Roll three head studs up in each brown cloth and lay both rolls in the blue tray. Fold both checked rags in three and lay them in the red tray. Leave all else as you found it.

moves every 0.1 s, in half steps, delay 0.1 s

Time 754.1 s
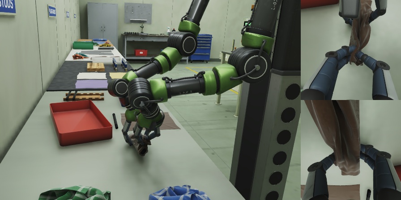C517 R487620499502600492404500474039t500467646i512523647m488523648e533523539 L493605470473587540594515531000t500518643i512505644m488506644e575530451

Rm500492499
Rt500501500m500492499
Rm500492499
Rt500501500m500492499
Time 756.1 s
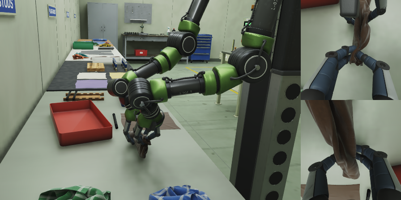C517 R487620499503600492404500474023t500472644i512514645m488512647e533523539 L493606470472587540594515531000t500518643i512505644m488506644e575530451

R500504500t500503500
Rt500504500
hold
R499502502
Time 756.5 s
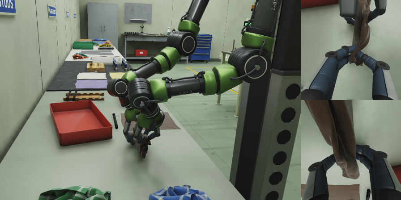C517 R487620499503600492404501474024t500472645i512514645m488512647e532522539 L493605470472587540594515531000t500518643i512505644m488506644e575530451

hold
hold
hold
R500502500
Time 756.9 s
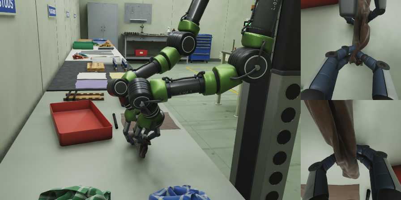C517 R487620499503600492404501474024t500472645i512514645m488512647e532522539 L493605470472587540594515531000t500518643i512505644m488506644e575530451

hold
hold
hold
hold
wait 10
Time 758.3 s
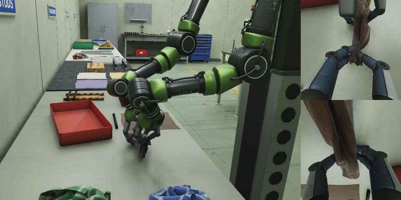C517 R487620499503600492404501474024t500472645i512514645m488512647e532522539 L493605470472587540594515531000t500518643i512505644m488506644e575530451

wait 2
R502500501
R502498501
R502496501
R500494500i500499500
R500494500
R500492500
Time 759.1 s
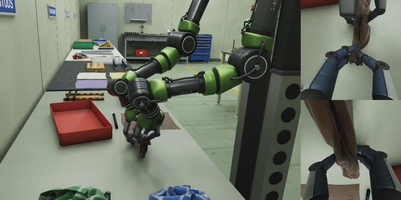C517 R487620499503600492404500474024t500472645i512514646m488512647e533523539 L493605470472587540594515531000t500518643i512505644m488506644e575530451

R502492501t500505499m500493498
R502492501m500493498
R504492501i500499500m500493498
R502494501
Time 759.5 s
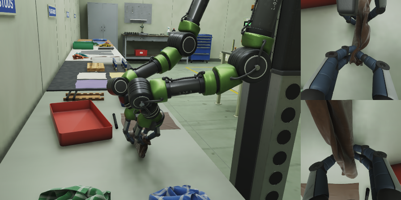C517 R486619499502600492404500474021t500473645i512514645m488510647e533523540 L493605470472587540594515531000t500518643i512505644m488506644e575530451

R502492501t500504499i500499500m500493498
R502492501t500505499i500498500
R502492501t500506499m500493498
R502492501t500507499i500497499m500493497
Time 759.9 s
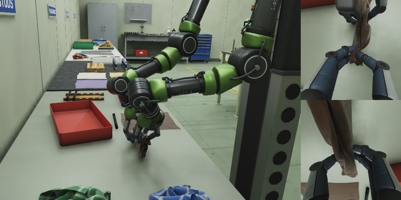C517 R486618499502600492404500474018t500475645i512512645m488508647e534523540 L493605470473587540594515531000t500518643i512505644m488506644e575530451

R502492501t500508499i500496499m500491497
R501492503t500508498i500496499m500490496
R501492503t500509497i500496499m500489496
Rt500510497i500496499m500488495
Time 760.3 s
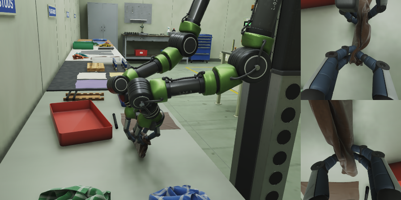C517 R486617499502600492404500474014t500477645i512509645m488508647e534523540 L493605470472587540594515531000t500518643i512505644m488506644e575530451

Rt500511497i500495499m500487495
Rt500512496i500495498m500487494
Rt500513496i500494498m500485494
Rt500514495i500493497
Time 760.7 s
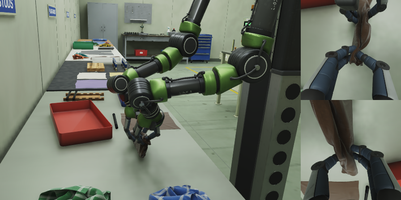C517 R486617499502600492404500474013t500477645i512508645m488508648e535524540 L493605470473587540594515531000t500518643i512505644m488506644e575530451

Rt500515495m500484493
Ri500492496m500483492
Rt500516494i500491496m500482491
Rt500505499i500498500m500491496
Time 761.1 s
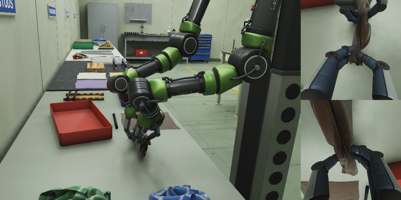C517 R486617499502600492404500474013t500478645i512508645m488508648e535524540 L493605470473587540594515531000t500517643i512505644m488506644e575530451

Rt500513496i500493497m500485493
Rt500521492i500486494m500479489
Rt500522491
hold
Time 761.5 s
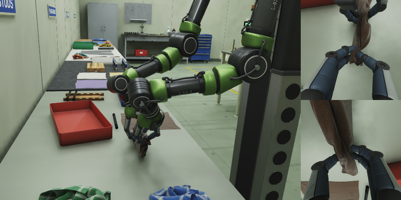C517 R486617499502600492404500474012t500478645i512507645m488507648e535524540 L493605470473587540594515531000t500518643i512505644m488506644e575530451

hold
hold
R502494501
R502492501501500503500 L502498501499500502500
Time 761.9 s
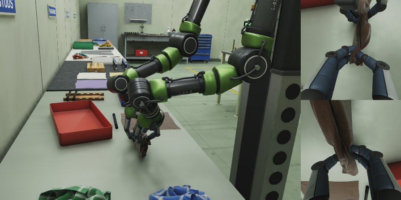C517 R486617499502600492404500474012t500478645i512507645m488508648e535524540 L493605470473587540594515531000t500518643i512505644m488506644e575530451

R502488501503500505500
R502484501504500508500
R504480501504500508500 L502496501
R503482503504500508500t500514495m500483492
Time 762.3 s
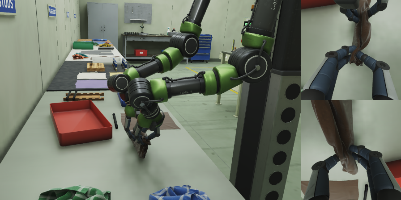C517 R486615499499600493404498473000t500487641i512500642m488501645e537525541 L493606470472587540594516531000t500517643i512505644m488506644e575530451

R503482503504500508500t500512496i500493497m500485493 L502494501499500502500
R501480503504502508500t500512495
R503482503504502508500t500513495i500492497m500485493
R504482501504500508500i500491496m500485492 L502494501499500502500
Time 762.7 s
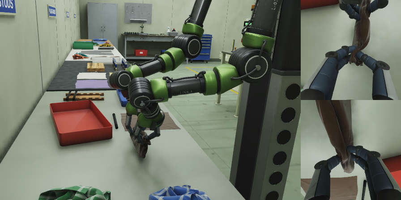C517 R486613499496600495404495473000t500488642i512500643m488499645e539525542 L493605470471587540594516531000t500518643i512505644m488506644e576530451

R502482501504500508500t500514494
R502480501503500509500t500515493 L502494501499500502500
R504480501503500509500i500491495 L502494501499500504500
R504478501501500509500 L504492501498500506500
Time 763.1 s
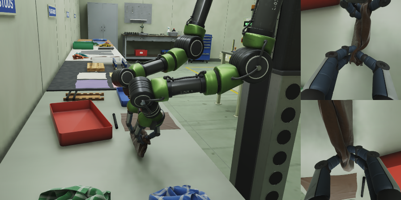C517 R486611500492600497404491474000t500487643i512499643m488499646e542526543 L493605470471587540593517531000t500517643i512505644m488506644e576530451

R504474501501500509500 L504490501498500506500
R504474501499500508500 L504488501498500506500
R504476501499500510500 L502486501498500506500
R503478499499500510500 L502484501497500508500
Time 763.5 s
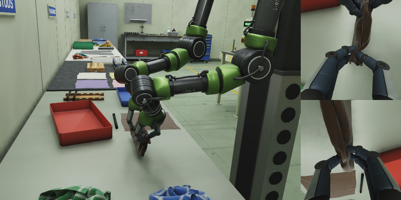C517 R486607500487599497405486474000t500487643i512499643m488499646e546528546 L493603470468587539593520531000t500518643i512505644m488506644e578530451

R503478499499500510500 L502482501497500508500
R502478501501502511500 L504480501497500508500
R502478501501502511500 L504480501497500508500
R504480501 L504478501
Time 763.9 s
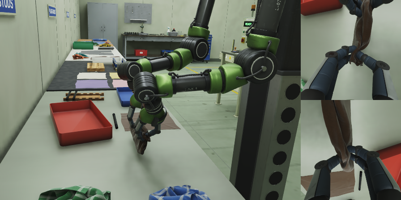C517 R486605499482598497405482474000t500487643i512499643m488499646e548528547 L493601470465586538592524531000t500518643i512505644m488506644e580530451

R504482501499500508500 L502480501498500506500
R504486501 L502484501
R502488501 L502490501499500504500
hold
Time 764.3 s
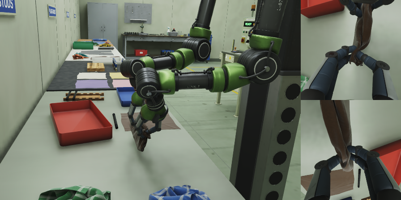C517 R486603500477597497406477474000t500487643i512499643m488499646e550529548 L493598470463585537591527530000t500518643i512505644m488506644e583531451

hold
hold
hold
hold
hold
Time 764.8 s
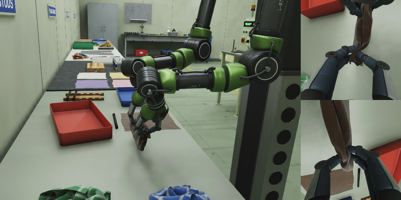C517 R486602500477597497406477474000t500487643i512499643m488499646e551529548 L493598470462585537591528530000t500518643i512505644m488506644e583531451

R502492501499500502500
R504488501498500506500
R504484501496500507500
R504480501495498509500
R504476501494498511500
